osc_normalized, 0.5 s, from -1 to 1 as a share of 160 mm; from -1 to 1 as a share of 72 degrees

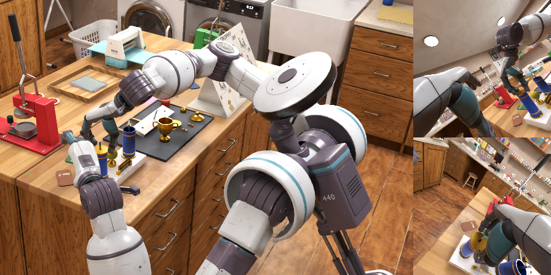R 667 236 154, 0 -1 -100, 99 17 0, 50, tips 21 22 153, 34 93 155, 9 93 154. L 565 431 222, 69 -31 -66, -60 28 -75, 119, tips 21 14 152, 30 -130 154, 6 -130 154. Base. Camera -403 1302 1081, 47 -73 -51, -81 -58 8

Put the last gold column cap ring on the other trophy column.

[0.071, -0.531, 0.096, 0.002, -0.002, -0.179, -0.01, 0.000, -0.021, 0.000, 0.000, 0.034, 0.000, 0.000, 0.020, 0.000, 0.000, 0.000, 0.000, 0.000, 0.000, 0.000, -1.00, 0.000, 0.000, 0.000, 0.000, 0.000, 0.000, 0.000, 0.000, 0.000, 0.000, 0.000, 0.000]
